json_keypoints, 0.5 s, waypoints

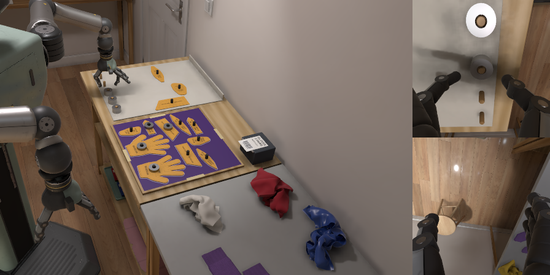R 490 -301 339, 0 0 -100, 50 87 0, 126, tips 0 -75 145, 23 74 147, 0 74 147, -23 74 147. L 22 694 74, 0 0 -100, -77 -63 0, 61, tips 0 40 145, 23 -103 129, 0 -39 146, -23 -102 129. Base. Camera 973 -828 1197, -20 75 -63, 94 33 10
{"right": {"points": [490.8, -300.7, 459.1, 454.0, -364.1, 339.2, 526.8, -237.4, 339.0], "thumb": [0.0, -75.3, 145.1], "index": [23.0, 73.6, 146.7], "middle": [0.0, 73.6, 146.7], "ring": [-23.0, 73.6, 146.7]}, "left": {"points": [22.6, 693.5, 193.5, -9.3, 667.8, 73.7, 53.4, 719.3, 73.4], "thumb": [0.0, 40.2, 144.9], "index": [23.0, -102.6, 128.9], "middle": [0.0, -38.6, 146.4], "ring": [-23.0, -102.5, 128.9]}, "base": [0.0, 0.0, 0.000]}

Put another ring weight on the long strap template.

{"right": {"points": [491.0, -300.4, 459.1, 454.3, -363.9, 339.2, 527.0, -237.2, 338.9]}, "left": {"points": [19.8, 693.9, 186.9, -10.3, 670.0, 67.0, 48.4, 718.2, 66.8], "thumb": [0.0, 36.7, 144.9], "index": [23.0, -102.7, 128.8], "middle": [0.0, -35.1, 146.4], "ring": [-23.0, -102.9, 128.6]}}
